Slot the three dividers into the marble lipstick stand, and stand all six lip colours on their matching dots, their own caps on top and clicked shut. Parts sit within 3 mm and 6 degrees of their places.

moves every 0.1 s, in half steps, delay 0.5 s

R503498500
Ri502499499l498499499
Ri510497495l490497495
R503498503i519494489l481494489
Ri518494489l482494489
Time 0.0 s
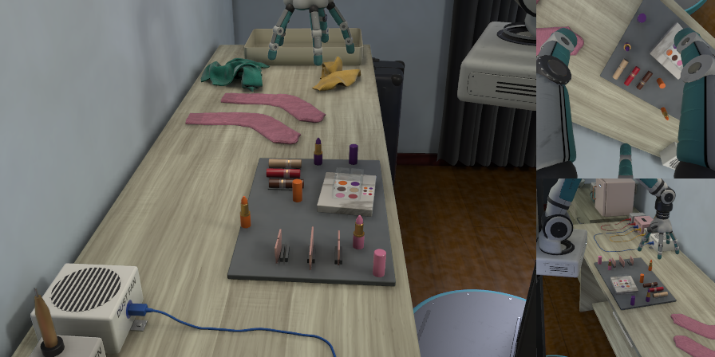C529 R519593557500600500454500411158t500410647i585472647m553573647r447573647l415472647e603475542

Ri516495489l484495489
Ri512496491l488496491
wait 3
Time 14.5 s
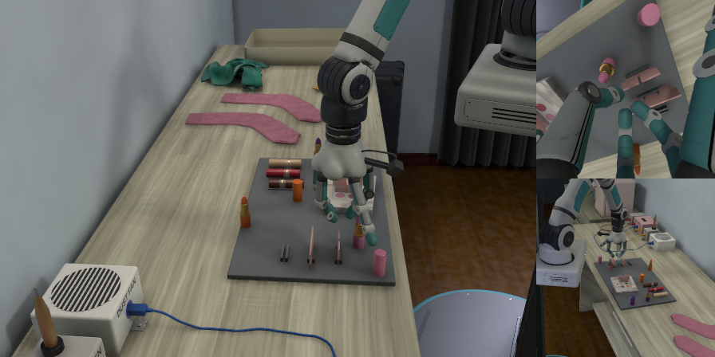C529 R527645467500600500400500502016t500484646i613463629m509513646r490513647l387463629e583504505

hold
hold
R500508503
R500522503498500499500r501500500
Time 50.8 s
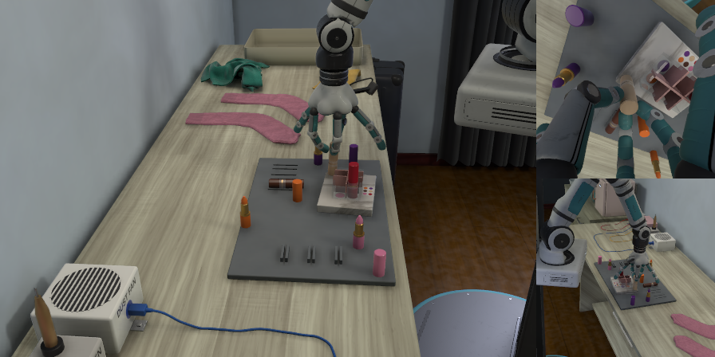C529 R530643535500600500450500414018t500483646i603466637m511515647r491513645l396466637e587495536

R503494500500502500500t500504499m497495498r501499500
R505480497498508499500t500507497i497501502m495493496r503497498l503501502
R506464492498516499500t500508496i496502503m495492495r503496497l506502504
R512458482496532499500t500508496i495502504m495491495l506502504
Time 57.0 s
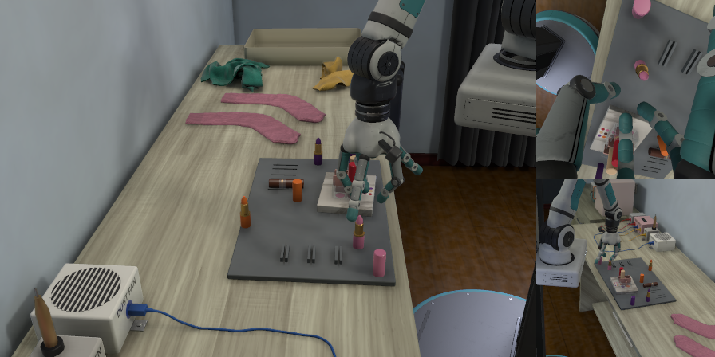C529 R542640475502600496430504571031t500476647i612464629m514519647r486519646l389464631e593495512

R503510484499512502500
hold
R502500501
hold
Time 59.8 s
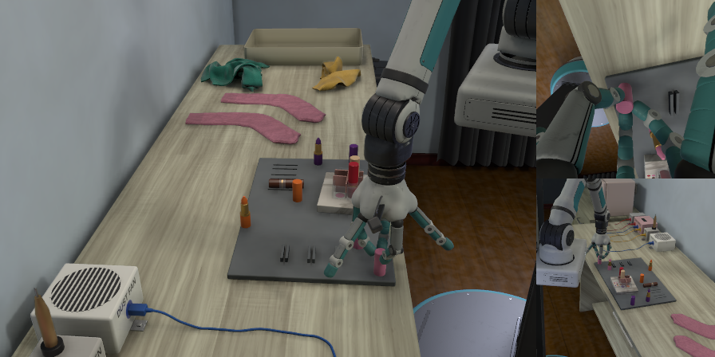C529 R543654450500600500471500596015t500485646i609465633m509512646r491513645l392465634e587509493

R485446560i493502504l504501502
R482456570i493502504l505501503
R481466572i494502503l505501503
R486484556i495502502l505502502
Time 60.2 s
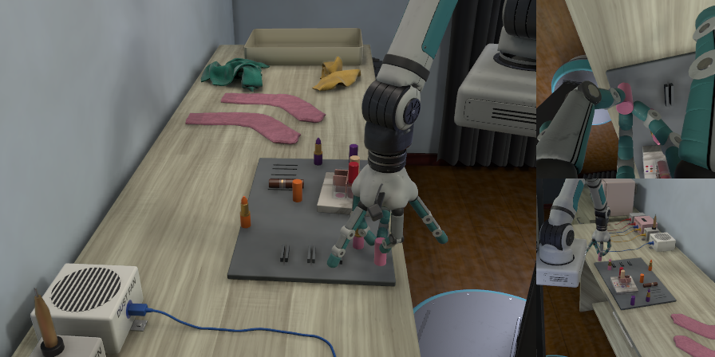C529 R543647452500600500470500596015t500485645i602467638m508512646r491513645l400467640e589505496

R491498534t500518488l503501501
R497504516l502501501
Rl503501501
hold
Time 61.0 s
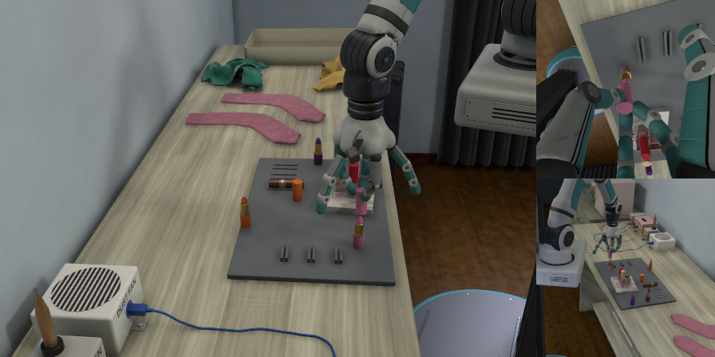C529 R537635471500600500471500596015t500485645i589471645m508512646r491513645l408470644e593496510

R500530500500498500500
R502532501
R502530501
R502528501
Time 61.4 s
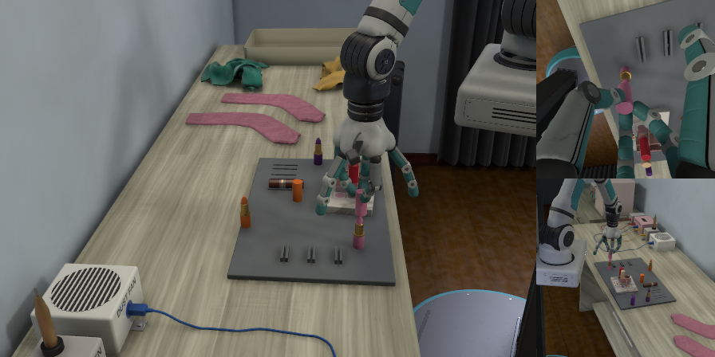C529 R537636471500600500470500596015t500485645i589471645m508512646r491513645l411471645e593496509

R502524501
R502522501
R503522503t500519488m490484489r511486490
R503528503t500522485m488483487r512483488
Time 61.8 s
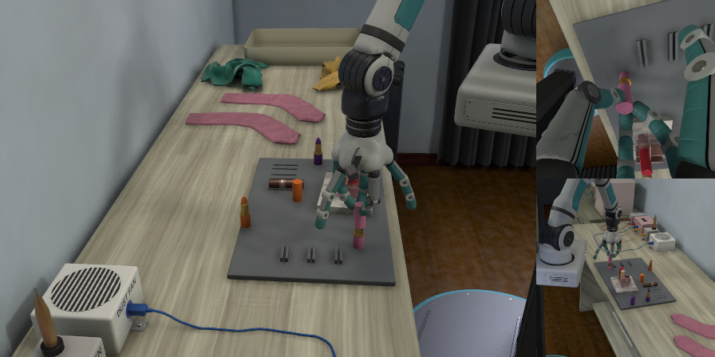C529 R536643471500600500470500595015t500485645i589471645m508512646r491513645l411471645e589500507

R505532504t500525482m487481485r513482486
R505528504t500526481m486480484r513480485
R505520504
hold
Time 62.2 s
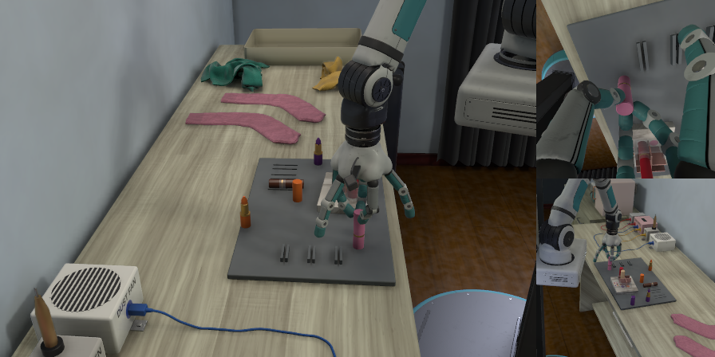C529 R536647471500600500470500595014t500485645i589471645m508512645r491513644l411471645e586502505

hold
R505500504
R505480507
R501458514
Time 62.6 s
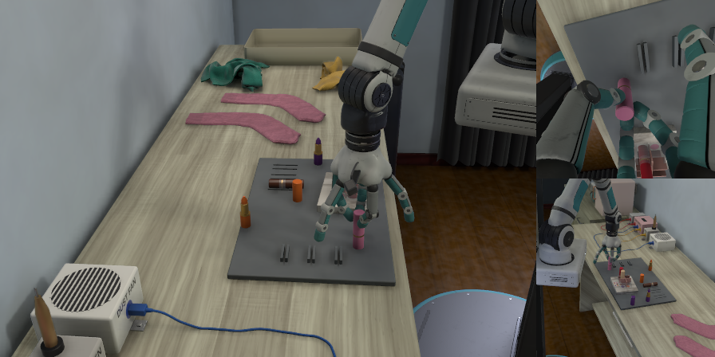C529 R536649471500600500470500595013t500485644i589471645m508512644r492513644l411471645e585503504

R500436526t500521486i499500501m489483487r511483488l501501501
R500432541t500518489m491485489r509485490
R499438556
R496446572
R493454582t500520487i501500500m490484489r510485489l500499500
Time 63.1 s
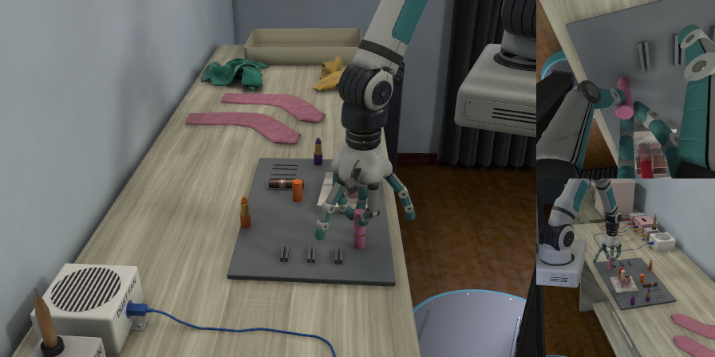C529 R536648471500600500470500595014t500485644i589471645m508512645r492514645l411471645e586502505

R494460590503500500500m490485489
R494462593t500523484m488483487r511483487
R494464590t500526481m487481484r513481485l499500500
R496468584t500527480m486480483r513480484
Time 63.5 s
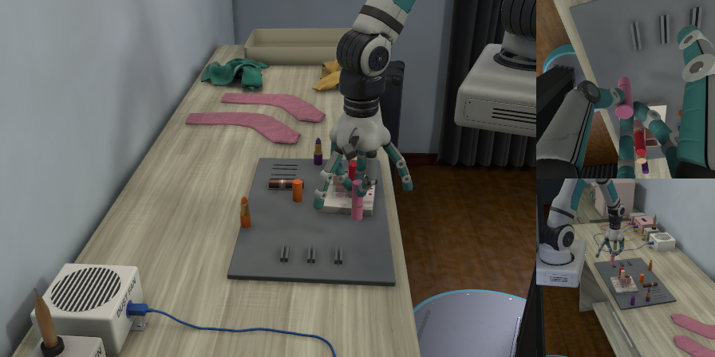C529 R536635479500600500470500595014t500485645i588471646m508512645r492513645l412472646e593495513

R497482564
R499496540t500524483m487481485r512481486l501500500
R501504518t500522485m489483487r511483488
Rt500518488m491485490r509486490
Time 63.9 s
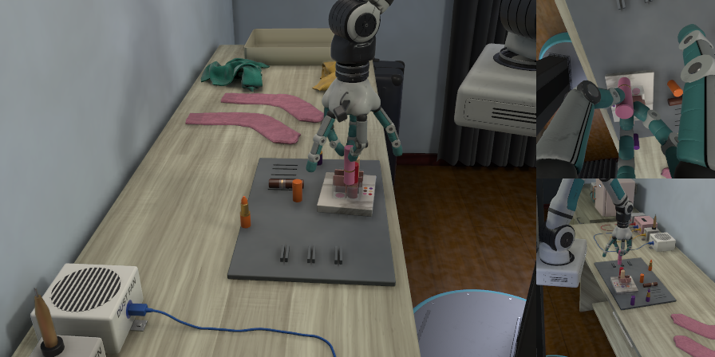C529 R534626498500600500470500595014t500485645i589471646m508512645r492513645l412471645e600490524

hold
Rt500519488
hold
hold
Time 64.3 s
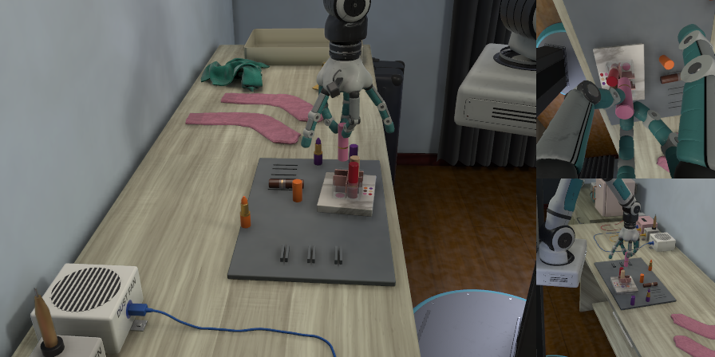C529 R533622511500600500470500595014t500485645i589471646m507512645r492513645l411471645e603488529

R502506501497502503500
R502516501495502506500
R503534503495502506500
R502546501
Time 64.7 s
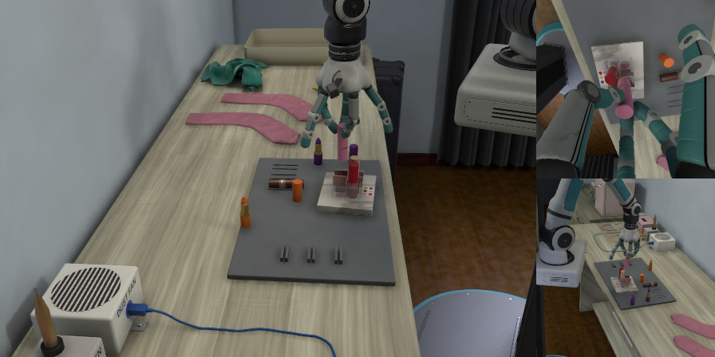C529 R532622512500600501470499595014t500485645i589471646m508512645r492514645l412471645e603488529

R502544501
R502536501
R504532501
R503530500
R502532501
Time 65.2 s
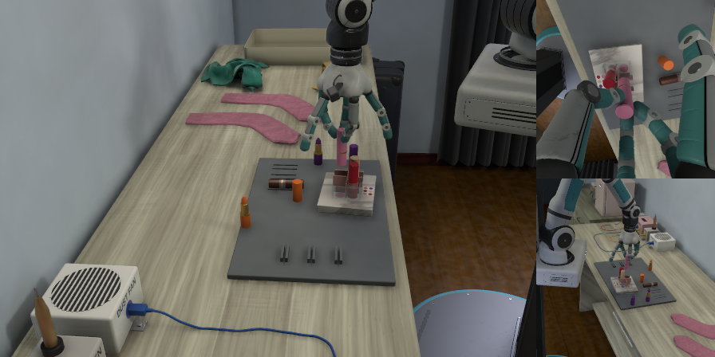C529 R532626512497600498471501596014t500485645i589471646m508512645r492514645l412471645e601488529

R502534501
R502530501
R503520500
R502508501
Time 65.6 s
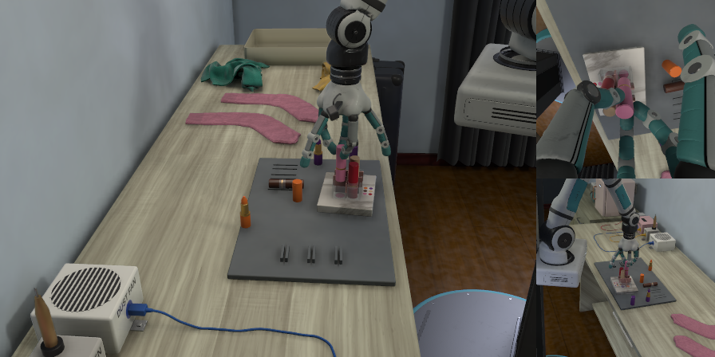C529 R532635512497600498471501596014t500485645i589471646m508512645r492514645l412471645e594491527

hold
hold
hold
hold
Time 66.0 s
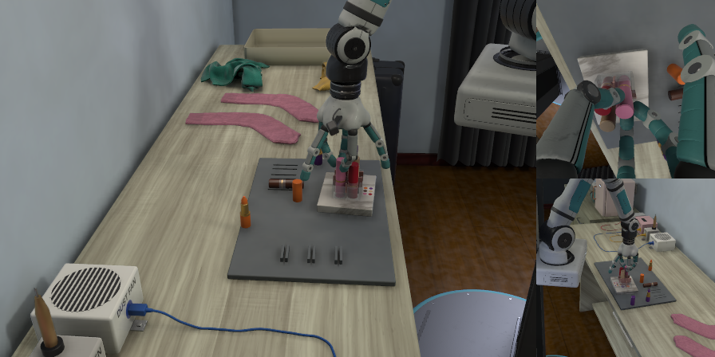C529 R532642512497600498471501596014t500485645i589471646m508512645r492514645l412471645e589494526

R503500500t500514491m492489492r507489493
Rt500505498m497496498r502496498
Rt500499500m501500500r500501500
Rm501501500
Rr500501500
Rt500500499m500501500r499501500
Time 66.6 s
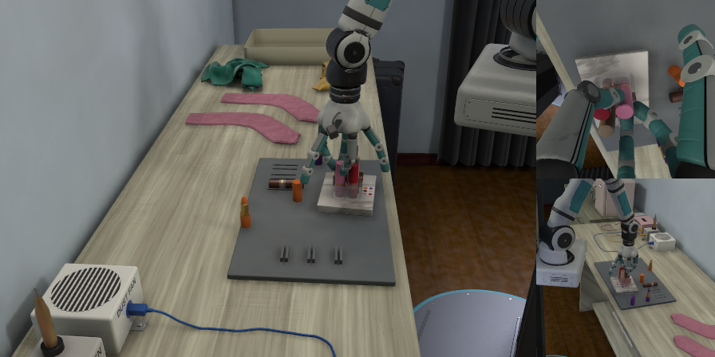C529 R532644512497600498471501596014t500485645i589471646m508512645r492514645l412471645e588495526

Rt500497500m501502500r498502500
Rt500497500m502502500
R502496501
R500478503500498500500t500499500i511496494m502503500r498501500l489497494
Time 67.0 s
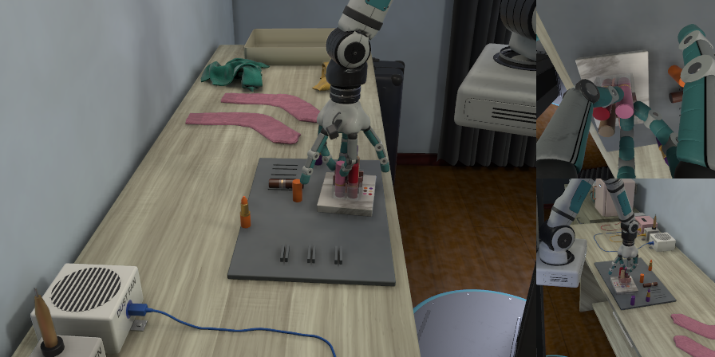C529 R532644512497600498471501596018t500483646i589471646m509513646r492515645l412471645e588495526

R497460510500496500500t500498501i513496492m502503501r498501501l487496492
R483454527501492498500i513496492m502502501r498501501l487496492
R467462548501486498500t500496501i511496492m503503501r497503501l488496492
R451486563501480498500t500493501i511496491m504505501r495505501l491497494
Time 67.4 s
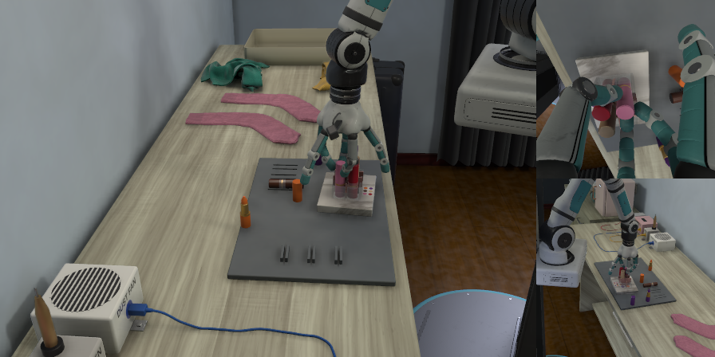C529 R532644512497600498471501596023t500480645i589471646m510515646r490517645l412471645e588495526

R444512576503476497500t500492500i508497493m505506500r495506500l492498494
R447534573503476497500m504505500r496505500l494498495
R455548562501480498500t500497500i503499497
R470558543503486500500
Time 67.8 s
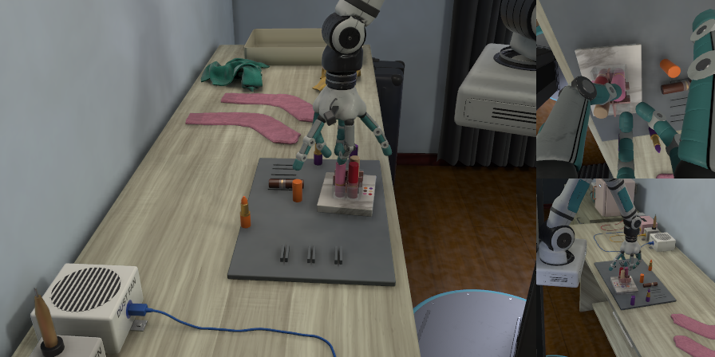C529 R529637516498600498467501594027t500478646i602467638m512518646r488518646l399467638e591493528

R483562525503492500500
R493556512502496501500
R499542504
R502522501
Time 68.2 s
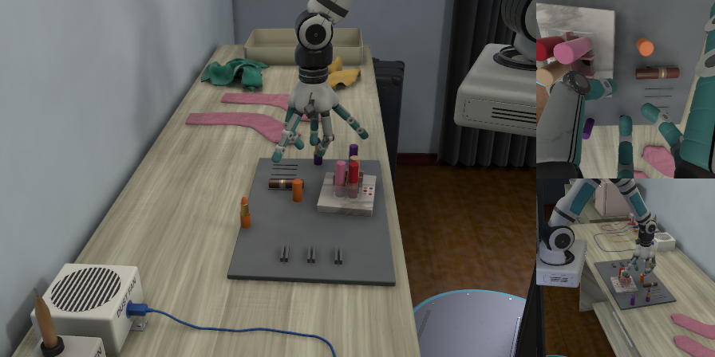C529 R518640531500600499451501587043t500470646i611464630m517524647r483524646l389464631e583497533

hold
hold
hold
hold
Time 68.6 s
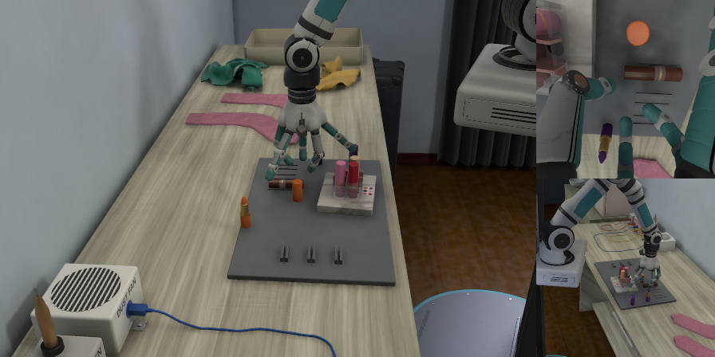C529 R514652535501600500447500585045t500469647i613463629m518525647r482525646l387463629e572506536

hold
R503498500
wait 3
R503506500
R503514500
R501520498
R500520500
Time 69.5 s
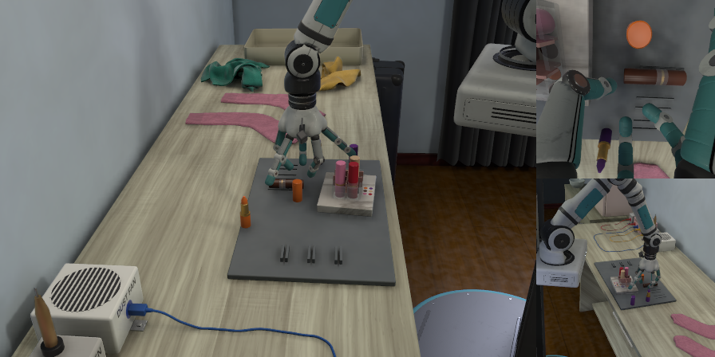C529 R514655535500600500447500585045t500469647i613463629m518525647r482525646l387463629e571507536

R497516500
R494512501
R489508501
R483502502
R479498504
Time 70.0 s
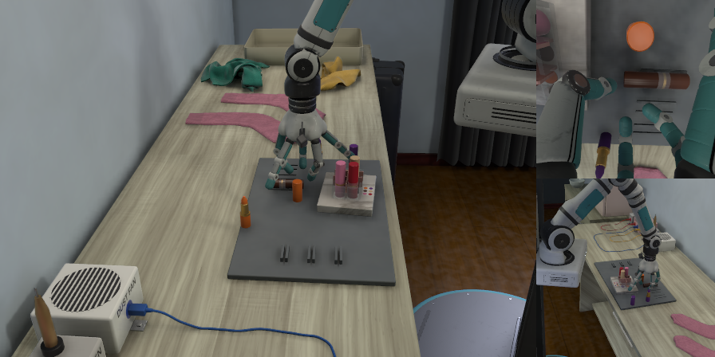C529 R514658535500600500447500585045t500469647i613463629m518525647r482525646l387463629e569509536

R477496502
R479498504
R479498504
R480498502
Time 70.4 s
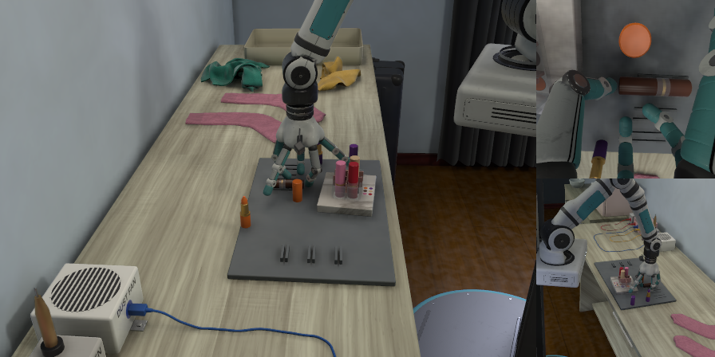C529 R512661535500600500447500585045t500469647i613463629m518525647r482525646l387463629e566512536

R479498501
R480498502
R482496503
R490496502
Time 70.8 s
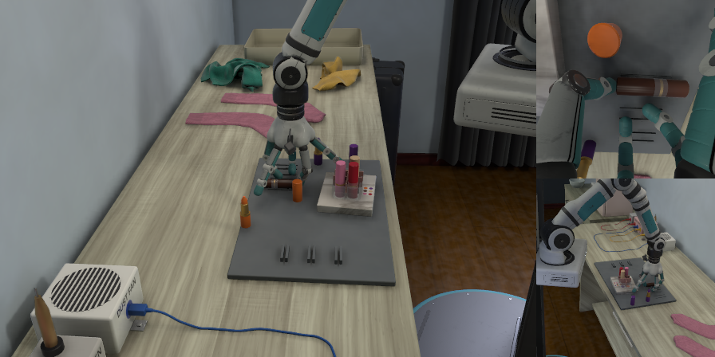C529 R507661535500600500447500585045t500469647i613463629m518525647r482525646l387463629e564514536

hold
R504490501
R507482501
R507472501
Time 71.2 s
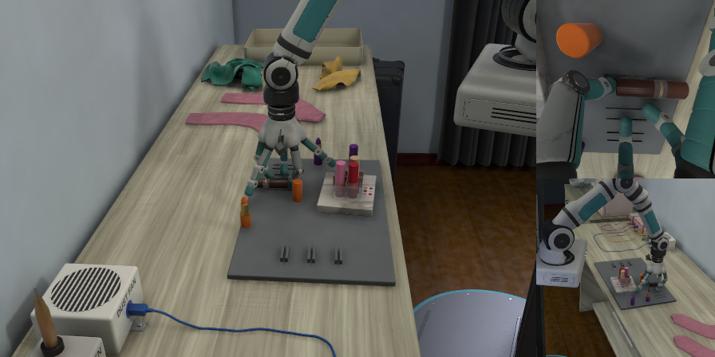C529 R502661536500600500447500585045t500469647i613463629m518525647r482525646l387463629e563516536

R507464501
R506464499
R506470499
R504484501
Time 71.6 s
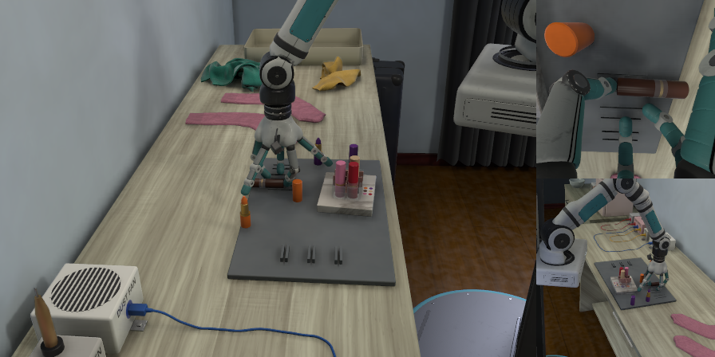C529 R501661536500600500447500585045t500469647i613463629m518525647r482525646l387463629e562516536

R504492501
hold
hold
R501496498498516499500t500502500m499498500r500499500
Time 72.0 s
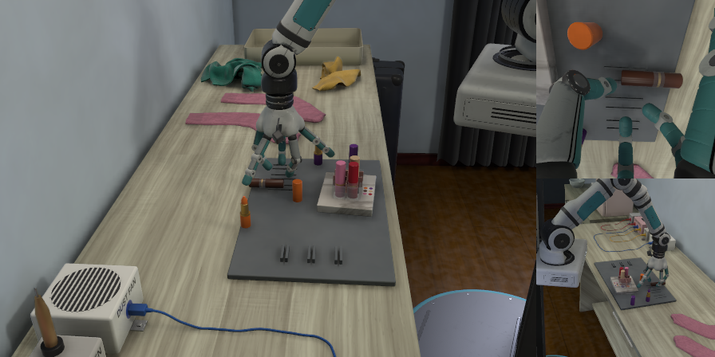C529 R502655536500600500447500585045t500469647i613463629m518525647r482525646l387463629e566512536

R502494494497534497500t500505500m497496500r502497500
R502492491497546497500t500505500m497496500
R502490491497550497500t500505500m497496500r503497500
R503490490495552496500r503497500
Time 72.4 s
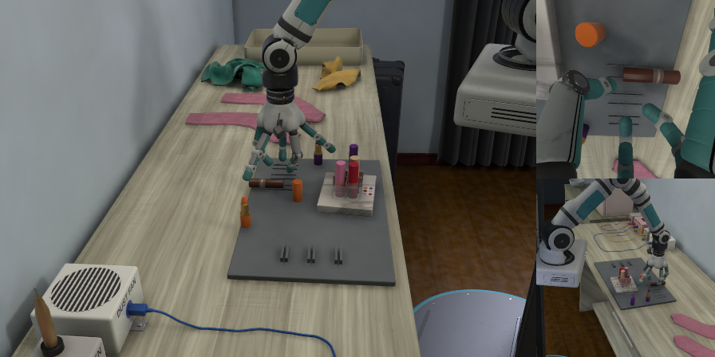C529 R502652536500600500447500585045t500469647i613463629m518525647r482525646l387463629e567511536

R505490491495554496500t500501500m499499500r500500501
R503490493498554496500t500506497i498501502m496495497r503496498l501500501
R502490491499554494500t500501500i500500501m499499500r500499500l500500499
R503494490498554493500t500501499m499498499r501498499
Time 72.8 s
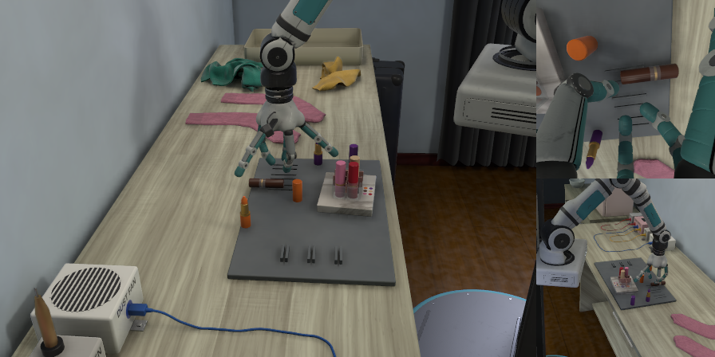C529 R502651534502600498470502595037t500474647i613463629m516521647r484522646l387463629e567511536

R503500490497550495500t500505498i496501503m497496498r503496498l502501502
R502512494498536496500t500499501i499500500m501501501r501499501l496499496
R503520497500522497500i503499497r500500501l496499496
R504514498i505498495
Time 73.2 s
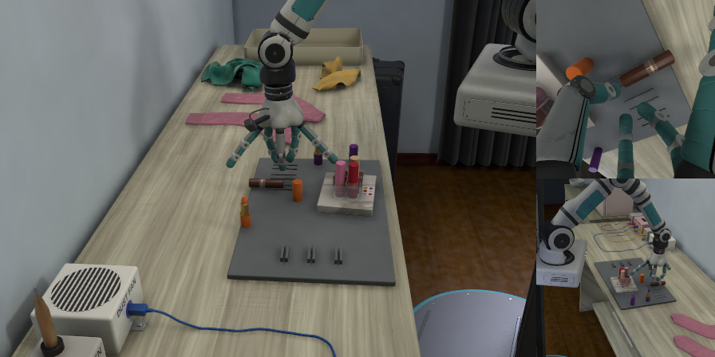C529 R502649532503600495510505599029t500479645i612464629m513518646r486520646l388463630e568510536

Ri502499498
R502498501499500502500i504499496l498499498
R502498501i504499496
Ri504499496
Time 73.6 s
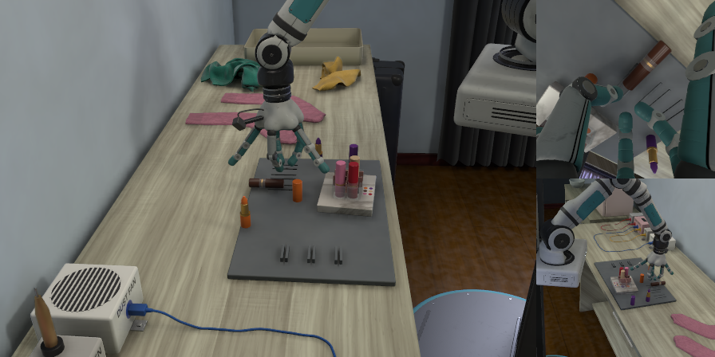C529 R502651530506600492541505591026t500480645i608465634m512517646r487518646l390464632e567511536

R503500500l497499497
R503512500i504499496
R503526500502500501500
R503530503
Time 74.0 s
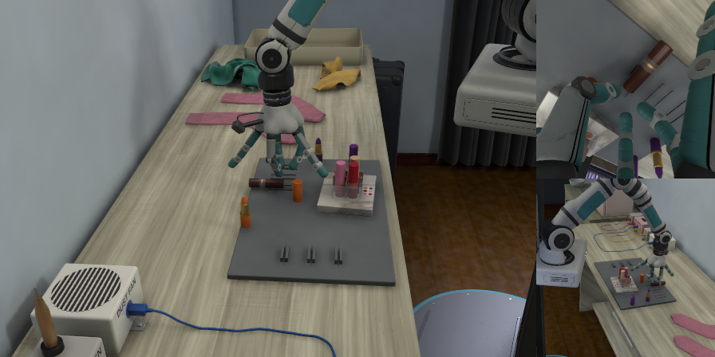C529 R502652530505600492543505590029t500477647i610464632m514518647r487518646l390464632e566512536

R502528501
R502524501
R503520500
R503510500
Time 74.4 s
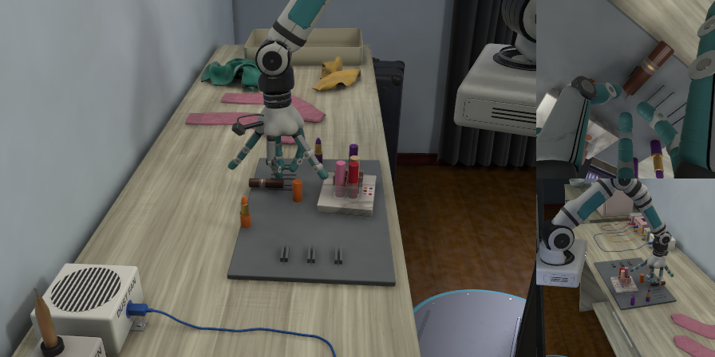C529 R503654530505600492543505590029t500477647i610464632m514518647r487518646l389464631e565513536

R503502500
Rt500502500i502499498m499498500r500499501
Rt500505500m497496500r502497500
Rt500505500m497496500r502496500
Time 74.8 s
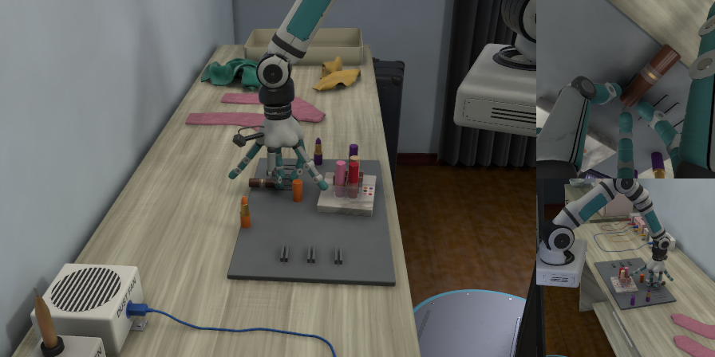C529 R502660530505600492543505590029t500477647i611464631m514518647r487518646l389464631e562517536

R502500501500500500500t500505500m497496500r503496500
Rt500501499m499498499r501499499
Rt500503498i500500499m498497498r502498498l500501500
Ri499501501l501501501
Rt500503499i498501502r502498500l502501502
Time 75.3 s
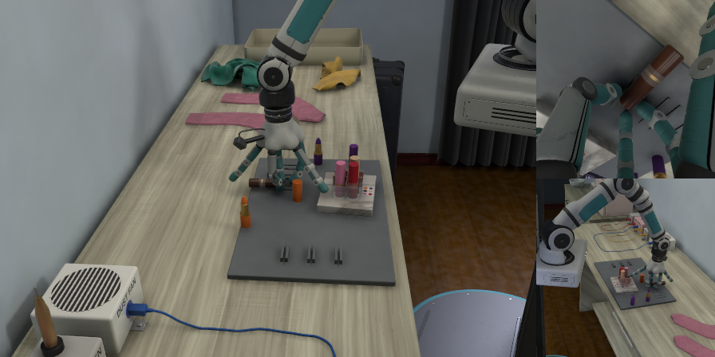C529 R503661530505600493543505590027t500479647i611464631m513517647r487518647l389464631e561518536

Rm498497499r501498500
hold
hold
R503476500
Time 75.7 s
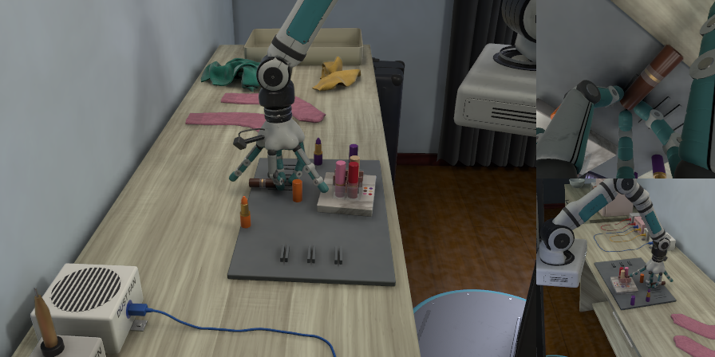C529 R503661530505600493543504590021t500482646i610464631m511515647r488516646l390464631e561518536

R503450500
R502430501
R503424503i499500501m499496498l501500501
R504420501500498500500
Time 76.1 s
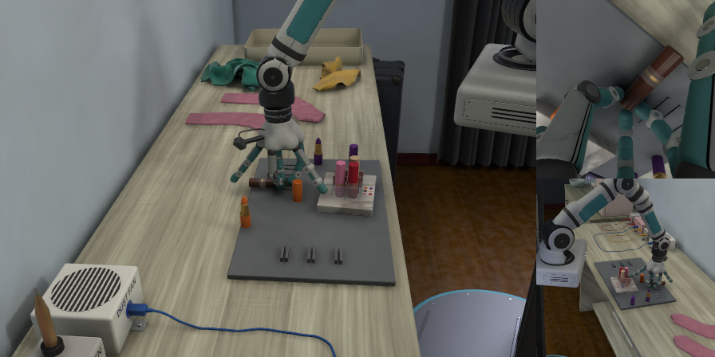C529 R503662530505600493543504590019t500483646i608465634m510515647r490514646l392465634e561518536

R510424503500494500500
R536450516500474503500
R564480529502454504500
R581498537501442506500
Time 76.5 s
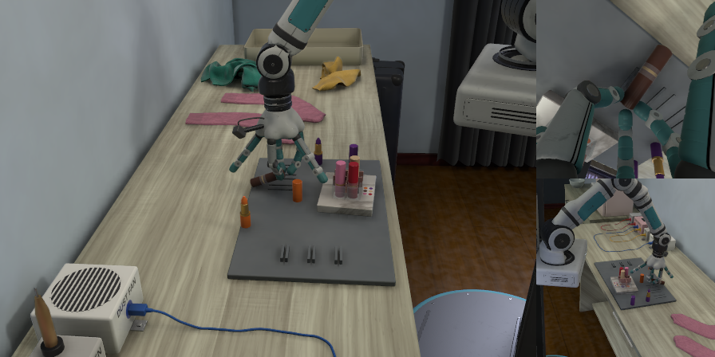C529 R502653530505600493543505590019t500483646i608465634m510515647r490514646l392465634e566512536

R585502538501438506500
R585504538502436504500
R585506538502436504500
R585506538502436504500
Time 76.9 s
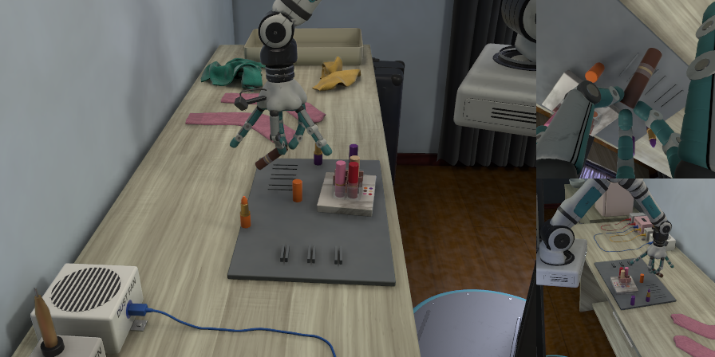C529 R504639531504600493539505592019t500483646i608465634m510515647r490513646l392465634e575503536

R585506538502436504500
R585504538503436503500
R585504538503438503500
R584506537503438503500
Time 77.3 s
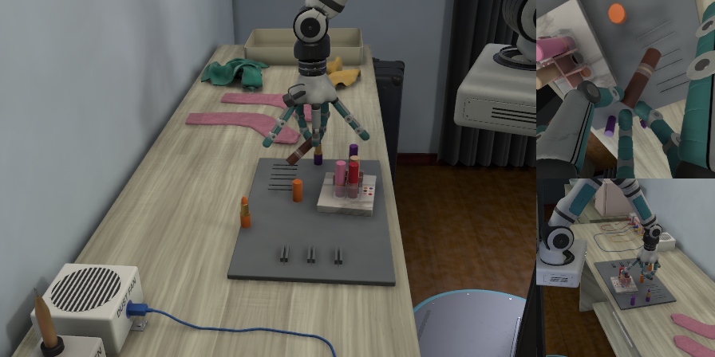C529 R521639539503600495497505600019t500483646i607465634m510515647r490513646l393465634e584496539

R579508533503440503500
R560510525503454500500
R537514517503472500500
R518510509
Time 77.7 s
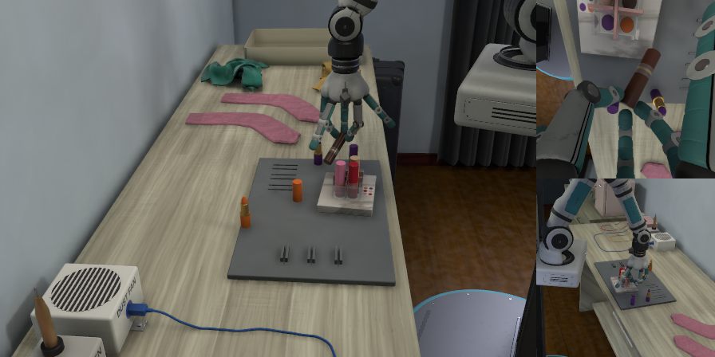C529 R540641548501600498446502584019t500483646i607465634m510515647r490513646l393465634e593492542

R507504503500496500500
Rm500496498
hold
R501500498
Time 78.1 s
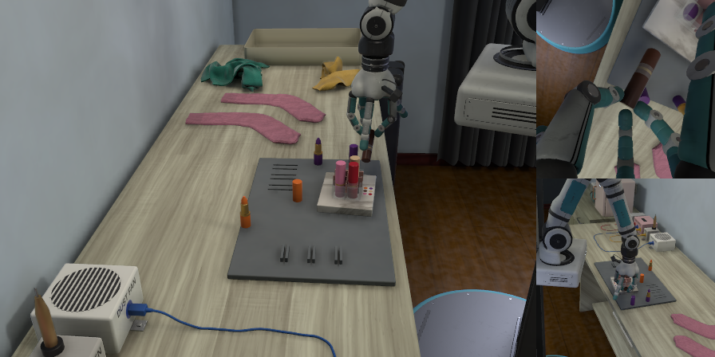C529 R556643555500600500417500556019t500483646i607465634m510515647r490513646l393465634e600489544

R499510486500502500500
R495520475
R495520475
R496514479
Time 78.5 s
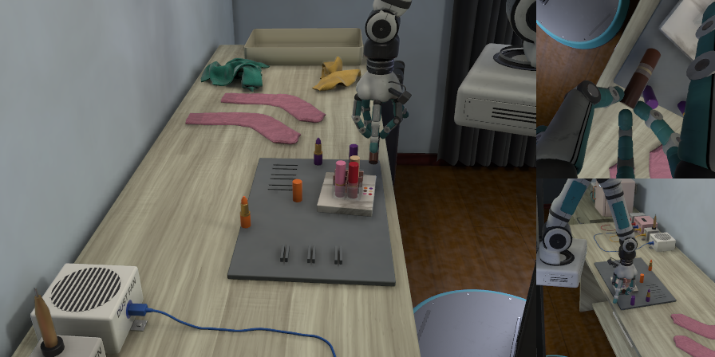C529 R558644556500600500414500550019t500483646i607465634m511515647r490513646l393465634e600489545

R498506483
R499498486
R498484477
R494472467
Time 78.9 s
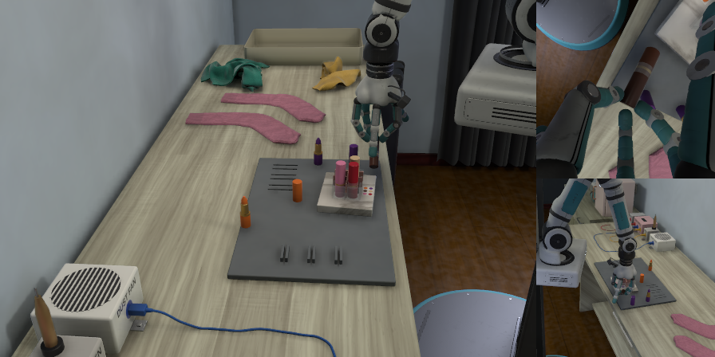C529 R557647553500600501414500551019t500483646i607465634m511514647r490513646l393465634e597490544

R491472460
R491480457
R492488455
R490494456
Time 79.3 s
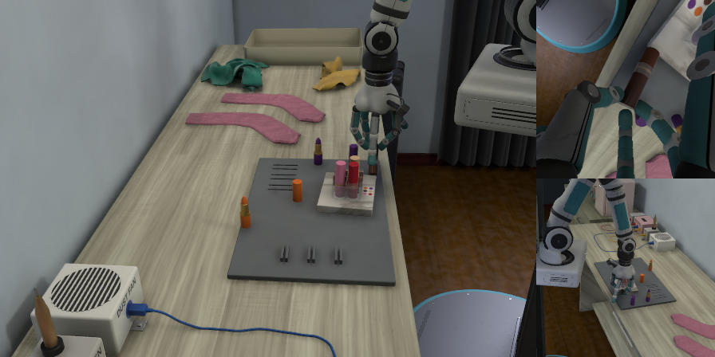C529 R556649549500600501414500551019t500483646i607465634m511514647r490513646l393465634e594491543

R492500462
R495502471
R498496483
R499486492
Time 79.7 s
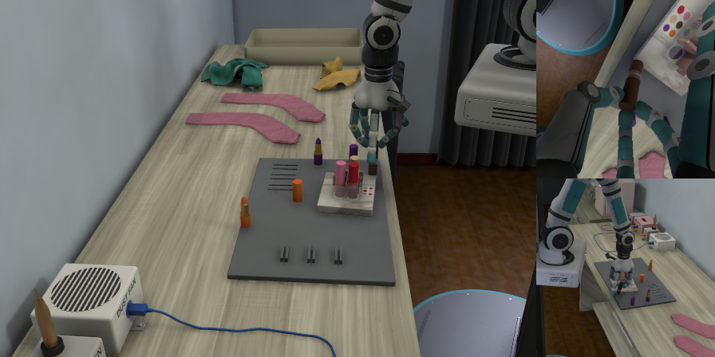C529 R555643541500600501414500551018t500483646i607465634m511514646r490513646l393465634e599489538

R500480497
R501482498m498497499
R503488500
hold
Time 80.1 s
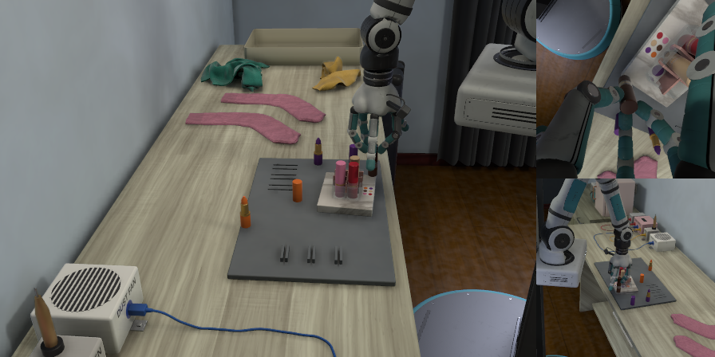C529 R553643533500600501414500551019t500483646i607465634m511514646r490513646l393465634e599489535

hold
hold
hold
R497482497498494499500t500504498m497496498r501499499
